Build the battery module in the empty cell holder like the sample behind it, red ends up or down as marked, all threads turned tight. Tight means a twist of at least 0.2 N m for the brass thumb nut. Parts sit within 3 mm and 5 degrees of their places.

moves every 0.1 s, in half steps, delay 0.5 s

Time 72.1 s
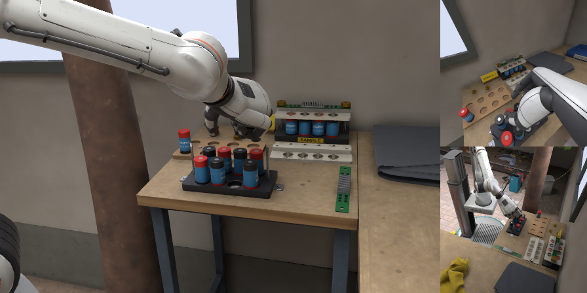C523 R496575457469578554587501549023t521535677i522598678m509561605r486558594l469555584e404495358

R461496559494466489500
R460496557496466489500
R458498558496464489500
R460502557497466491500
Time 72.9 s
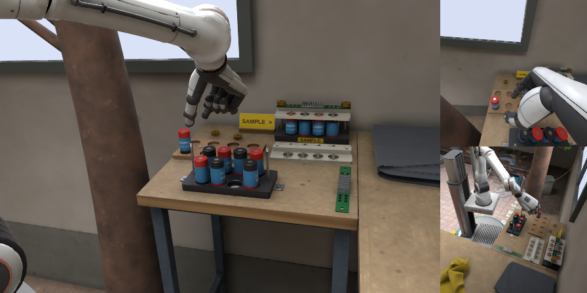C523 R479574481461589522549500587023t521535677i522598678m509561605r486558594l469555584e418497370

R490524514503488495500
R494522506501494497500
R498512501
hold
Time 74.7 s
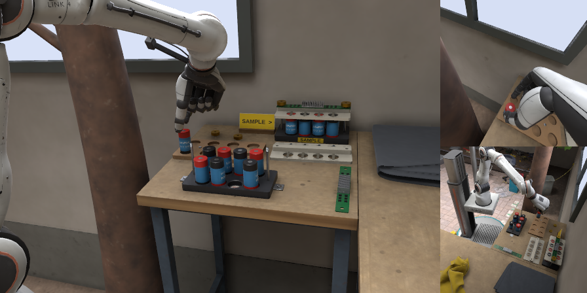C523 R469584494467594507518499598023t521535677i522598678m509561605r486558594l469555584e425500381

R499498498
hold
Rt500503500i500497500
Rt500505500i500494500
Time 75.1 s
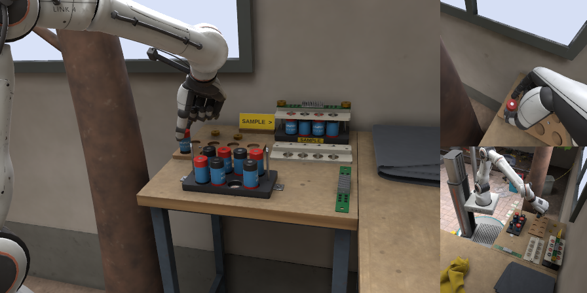C523 R469589494466594507518500598023t521535677i522598678m509561605r486558594l469555584e426500382

Rt500505500
Rt500504500i500494500
Rt500504500i500494500
Rt500504500i500494500
Rt500500499i500497499
Rt501507498i501492497m500501498r500500498l501500499
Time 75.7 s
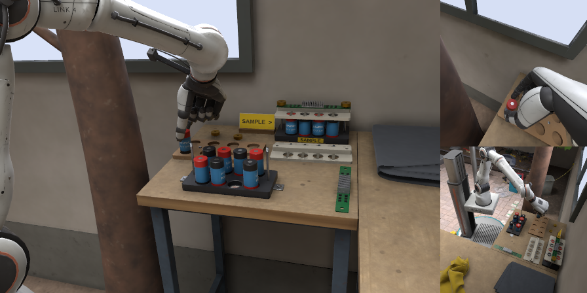C523 R469589494466594506518500598017t521539677i522594678m509561605r486558594l469555584e426500382

Rt501515496i502485495m500500495r500500496l501501496
Rt502520495i503482495r500500496
R499494498i502483495m500500495r500500496l501501496
R499478498m500500496r500500496l501501497
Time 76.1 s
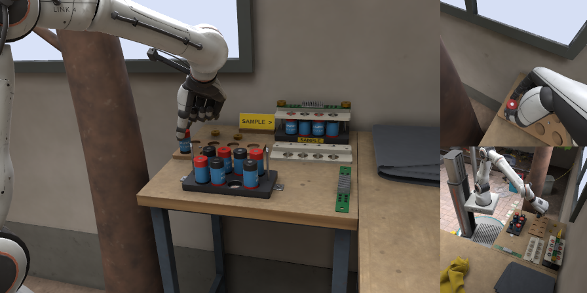C523 R469589494466594506518500598014t521541677i522591679m509561605r486558594l469555584e426500382

R501456497m500500496r500500496l501501497
R505436490500506500500m500500496r500501496l500501497
R510426478500512500500m500500496r500501496l500501497
R519430462500516500500m500500496r499501496l500501497
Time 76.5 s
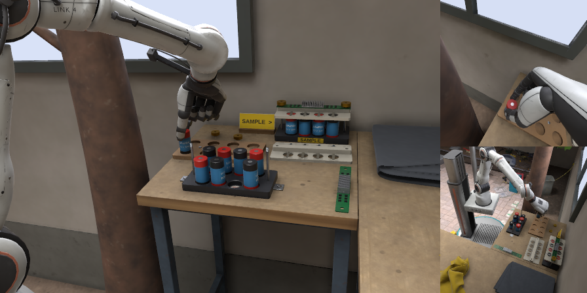C523 R469589494466594506518500598012t521542676i522589678m509562600r486558589l470556580e426500382

R529442446500518500500m500500496r499501496l500501497
R536458436500520500500m500500496l500501497
R538472429500518500500m500501497r500502497
R539484426498518501500
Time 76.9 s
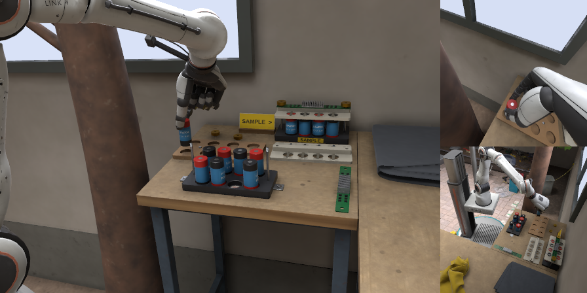C523 R470577492467594508522500597012t521542676i522589678m509562595r486558585l470558576e423498378

R539490428498518501500m500502498r500502499
R541494427497518499500
R543498425497518499500
R541500425498518501500
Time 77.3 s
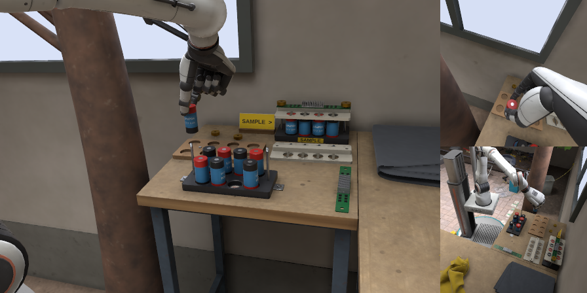C523 R478567479468594514537499593012t521542676i522589678m509562590r486559580l469559573e416496368

R541500425498518501500
R541502425497518499500
R539510428497518499500
R534528438497518499500
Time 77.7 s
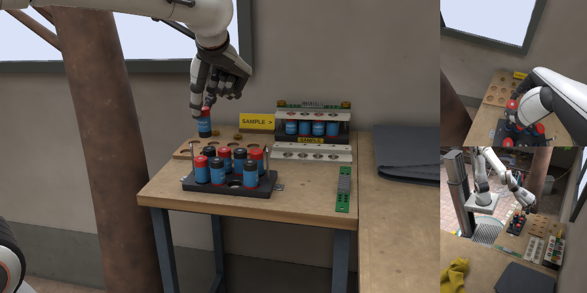C523 R487566464471594518550499587013t521542676i522589678m509564589r486561580l469559572e411495362

R528548451496518499500
R516558472497516499500
R503560491497512499500
R497552499
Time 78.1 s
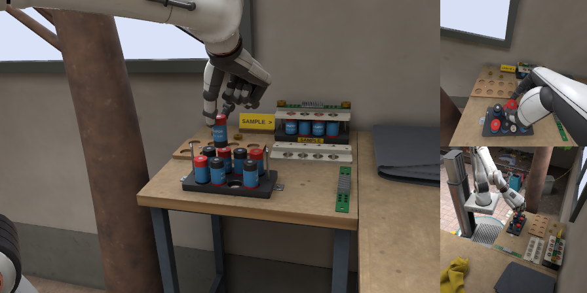C523 R497567448473594523562499579013t521542676i522589678m509564589r486561580l469559572e406495359

R498536501
R500518500
hold
hold
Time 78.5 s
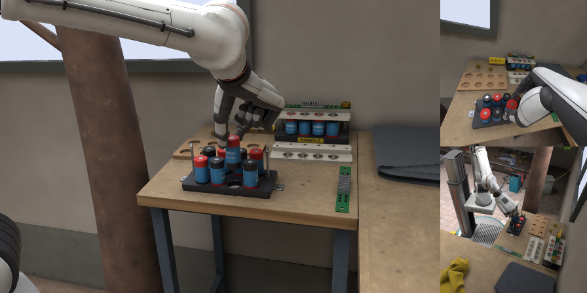C523 R501579441476594525571500571013t521542676i522589678m509564589r486561580l469559572e405495359

hold
hold
hold
R499498503
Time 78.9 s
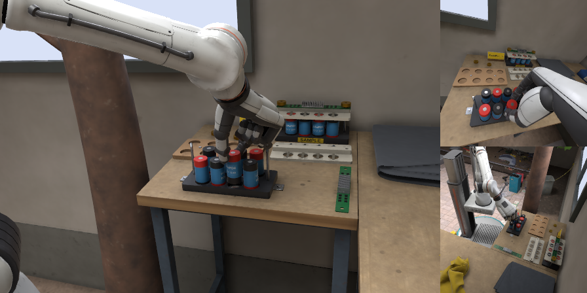C523 R501584441476594524571500571013t521542676i522589678m509564589r486561580l469559572e407495360

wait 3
R500500500
R501502502
R501506504
R499508503
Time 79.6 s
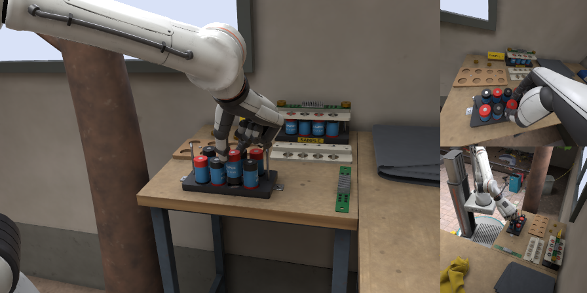C523 R501584442476594524571500571013t521542676i522589678m509564589r486561580l469559572e407495360

R498508501
R499508498
R499508498
R499508498
R498506501
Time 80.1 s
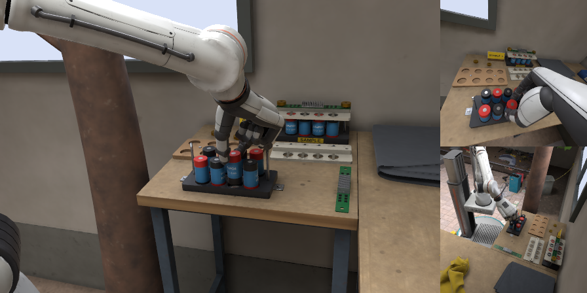C523 R501585442476594524571500571013t521542676i522589678m509564589r486561580l469559572e407495360

R498506501
R500506500
R500504500
R499502498
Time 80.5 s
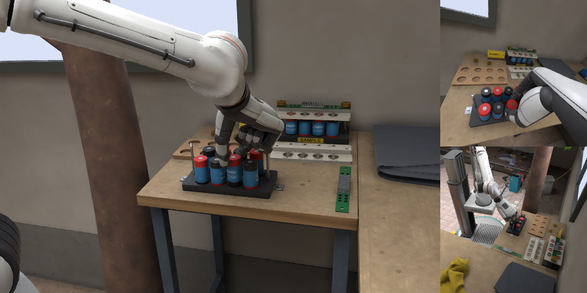C523 R501587442476594524571500571013t522542676i522589678m509564589r486561580l469559572e408495360

hold
hold
Rt501519495
hold
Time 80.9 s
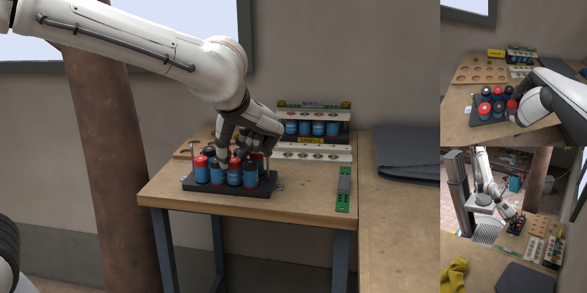C523 R501589442476594524571500571013t522542676i522589678m509564589r486561580l469559572e409495360

R498500501t500509498i501491498
Rt500499500i500499500
Ri500501500
Rt500498500i500501500
Rt500498500i500502500
Rt500498500i500503500
Rt500496500i500505500m500498506r500499502l500498504
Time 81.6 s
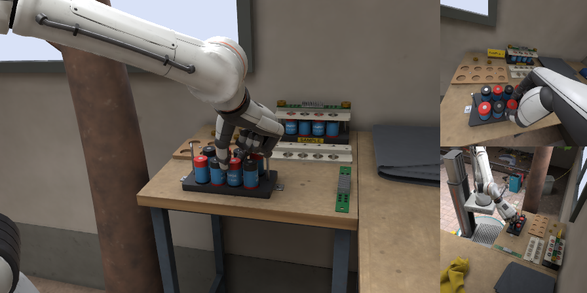C523 R501589442477594524571500571016t521540677i521590678m509564589r486561580l469559572e408495360

Rt500498500m500500507r500497509
Rm500498511r500499507l501497508
Rm500499505r500499504l501498506
R500488500m500500504r500500503l500500505
R503468501m500500503l500500502
R509458510497498497500r500500503l501500503
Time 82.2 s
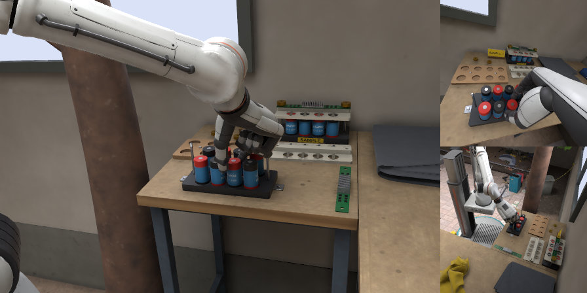C523 R501589442476594524571500571021t521537677i522596678m509563593r486559583l469557575e409495360

R522464522488494489500m500500503r500500503l501500502
R533478537482490483500m500500503l501500502
R543488547480486477500m499500503r500499502
R546494550479486473500m499500503r500499502
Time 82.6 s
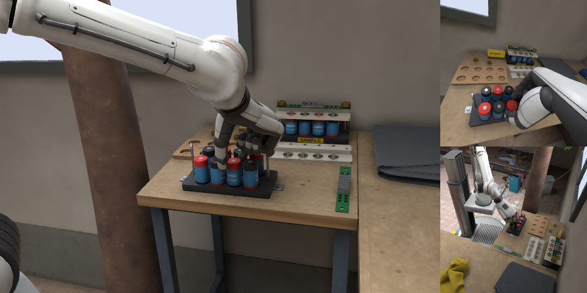C523 R501586442477594524571500571022t521537677i522597678m509562600r486558589l469556582e408495360

R545498548479486473500
R545498548480486471500
R545500548480486471500m500500501
R545500546482486470500
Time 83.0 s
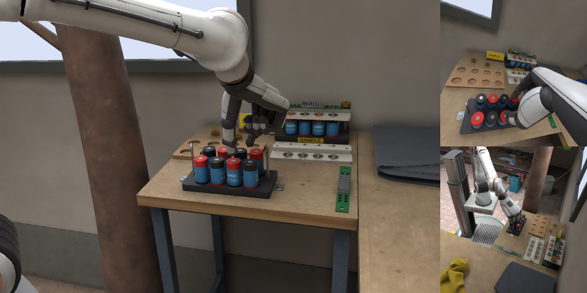C523 R509581449487598511566500575021t521537677i522597678m509562603r486558592l470556584e413496363

R545502548484484470500
R545502546484484470500
R542502545483486468500
R544504544485486467500
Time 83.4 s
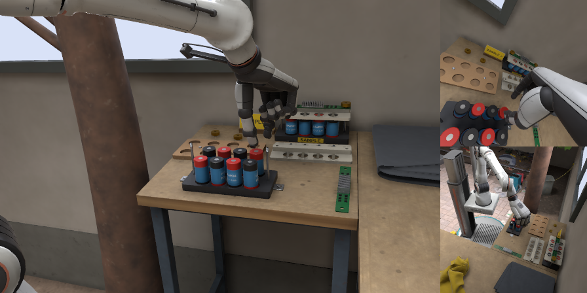C523 R520581459506600495558501582021t521537677i522597678m509562605r486557593l470556584e421497371

R544506544487484466500
R543512541487484468500
R543518541487484466500
R539526536489486468500
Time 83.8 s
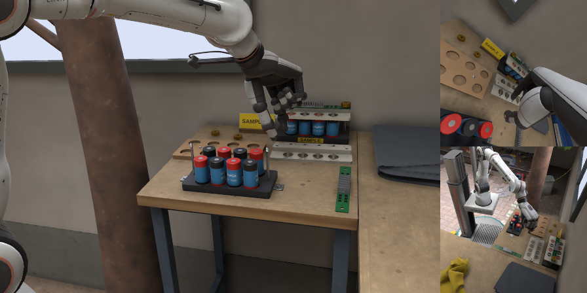C523 R531581469529594483548501588021t521537677i522597678m509561605r486557593l470556584e427500379

R533532531490486470500
R527536523491488472500
R518538515494490477500
R507536508496490480500
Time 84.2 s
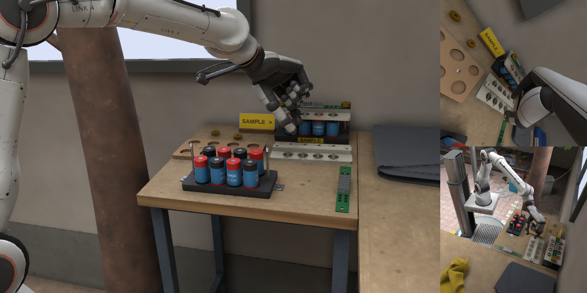C523 R542583478552582478538500592021t521537677i522597678m509561605r486557593l470556584e432503387

R501534504497492484500
R500530500497494491500
R499518498
R499506498
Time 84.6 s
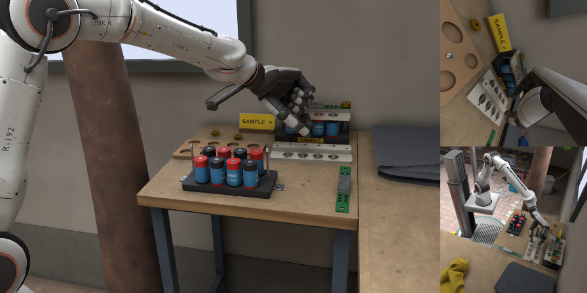C523 R550589485569569478531499595021t521537677i522597678m509561605r486557593l470556584e435506392

R499498498
hold
hold
hold
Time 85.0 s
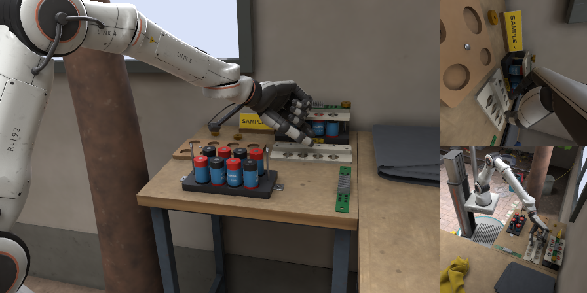C523 R550596486575563480526499596021t521537677i522597678m509561605r486557593l470556584e437508394

hold
R499496496
hold
R499498496
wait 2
R497510499
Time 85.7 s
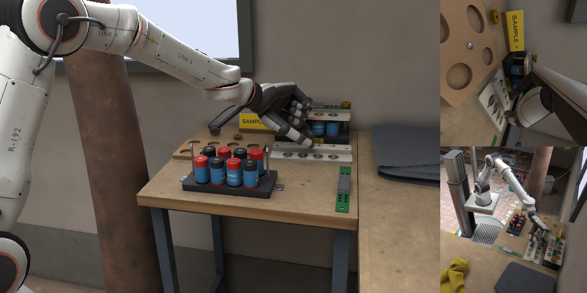C523 R550595485575563480526499596021t521537677i522597678m509561605r486557593l470556584e437508394

R497524499
R497528499
R499520498
R499508498
hold
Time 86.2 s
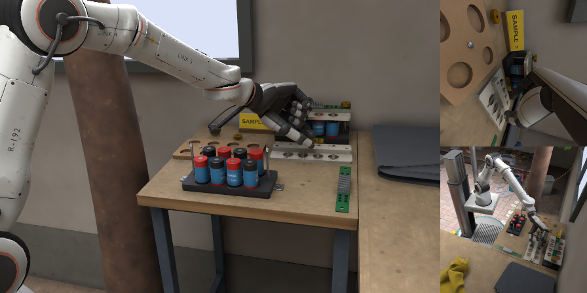C523 R551596485575563480526499596021t521537677i522597678m509561605r486557593l470556584e437508394

hold
Rt501505500i500494500
hold
Ri500494500
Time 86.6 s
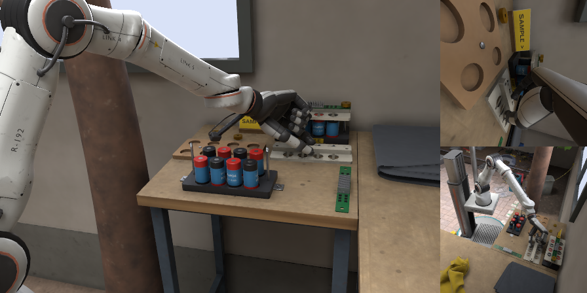C523 R550601485575563480526499596021t521537677i522597678m509561605r486557593l470556584e438509396

Rt501505500i500493500
Ri500493500
Rt500504500i500493499
Rt501505500i501492499
Rt500505500i500498499
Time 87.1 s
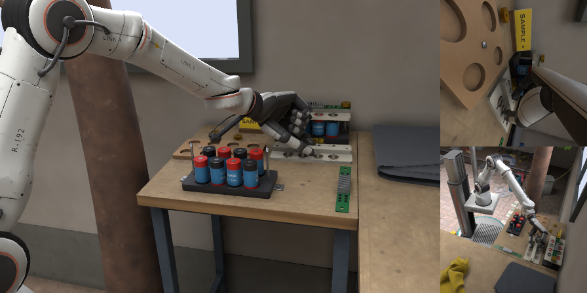C523 R550601485575563480526499596015t521541677i522592679m509561605r486557593l470556584e438509396

Rt500501500
Rt501506498i501493498m500500499r500500499l500500499
Rt502513496i503485496m500499495r500500496l500500496
Rl501500496
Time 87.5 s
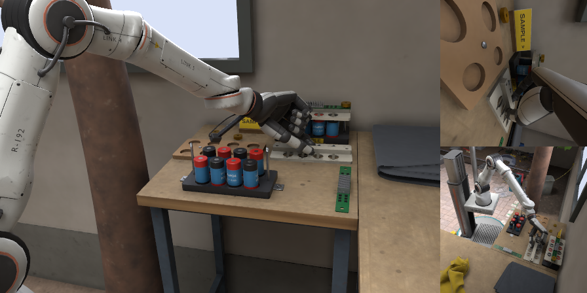C523 R550601485575563480526499596008t521545677i522586679m509562606r486557593l470556584e438509396

R497494499t501507498i501491497m500500495r500500496l501501496
R497486499t501509497i501490497m500500495r500500496l501501496
R497474499t500508498i500492498r500500496
R497460499t500511497i501491497m500500496r499501496l500501497
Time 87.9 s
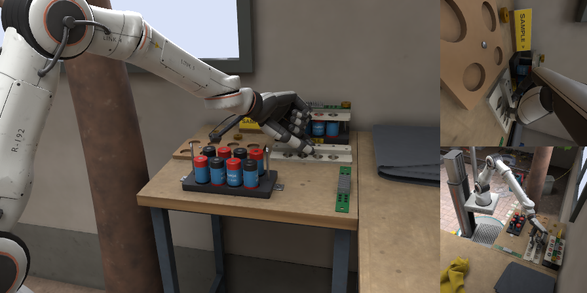C523 R551601485575563480526499596005t521547676i522583678m509562604r486557592l470556583e438509396

R496452495t501512497i502489496m500500496r499501496l500501497
R494444494t501514496i502487495m500500496r500501496l500501497
R487440492500502500500t501516495i502486495m500500496r500501496l500501497
R480432490t501518494i502484494m500500496
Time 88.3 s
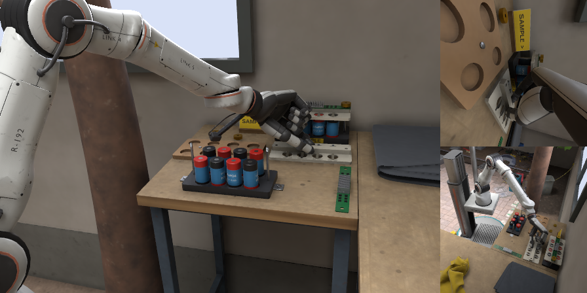C523 R550599485575563480526499596005t522546676i522583678m509562598r486557586l470557578e437508395

R468430481t501519494i503483494m500501496r499502498l500501498
R456430470500502500500
R441438461m500502498r499502499
R425450453500502500500
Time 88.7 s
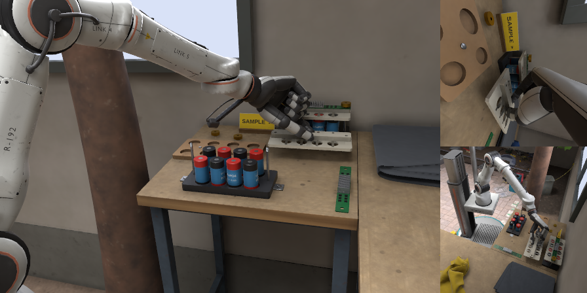C523 R549588484575563480527499596005t521546676i523582678m509562594r486558582l469558574e434505391

R415468448
R412482445
R412492445499504503500
R410498443
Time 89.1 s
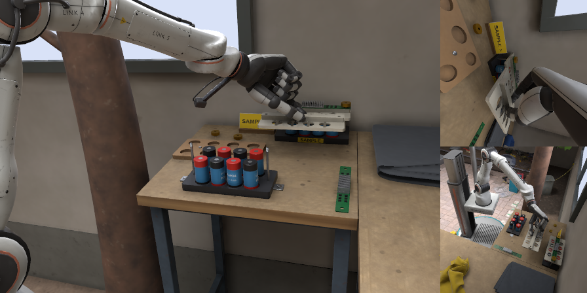C523 R540574478575563480527499596005t521547676i523582678m509563590r485560580l469559572e425500382

R410500443
R412502445
R423504452498504501500
R438510459
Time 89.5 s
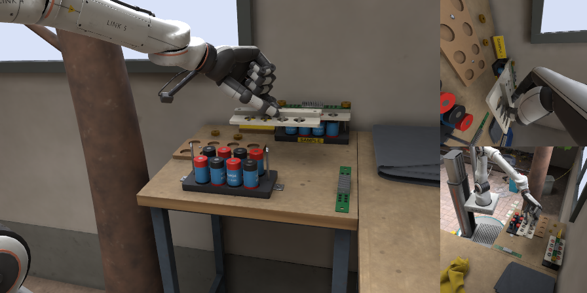C523 R522569467575563480528498596005t521547676i523582678m509564589r485560580l469559572e411496366

R455520471
R473526483
R489524493
R497512499499502503500
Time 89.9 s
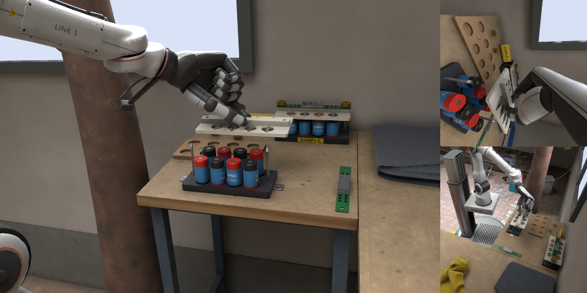C523 R503569455575562479528497596005t521547676i523582678m509564589r485560580l469559572e401496349

R500502500499502503500
R500498500
hold
hold
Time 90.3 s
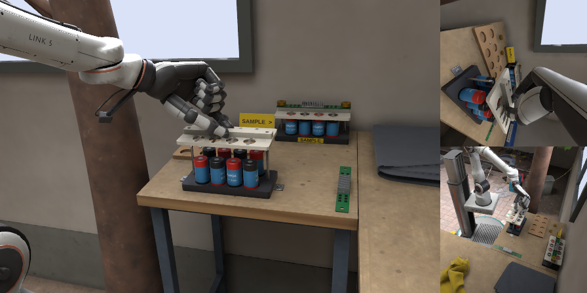C523 R497574450575563478529498596005t521547676i523582678m509564589r485560580l469559572e400497344

R500500500
R501502502
hold
hold
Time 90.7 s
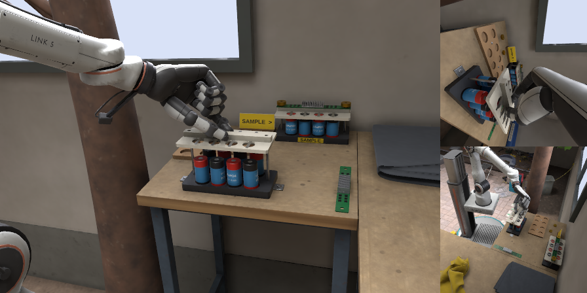C523 R497574450574563477530499595005t521547676i523582678m509564589r485560580l469559572e400497345

hold
R500500500
R501504502499498498500
R501508504
R501510502
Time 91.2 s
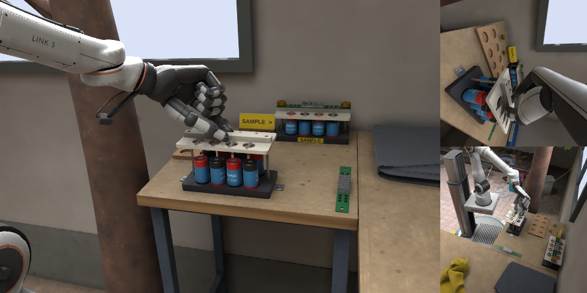C523 R497575451574563477530499595005t521547676i523582678m509564589r485560580l469559572e400497345

R500508500
R500506500502500499500
R500506500
R499506498
R499508498
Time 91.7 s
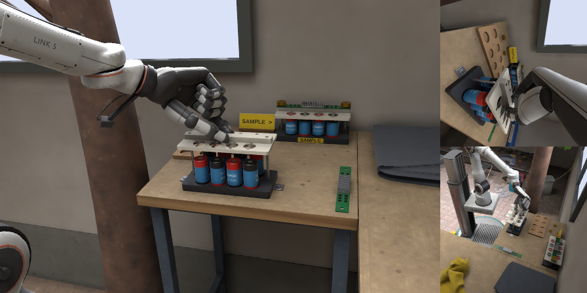C523 R497576451575563478529499596005t521547676i523582678m509564589r485560580l469559572e401497346

R500510500
R500512500
R499510498
R499510498
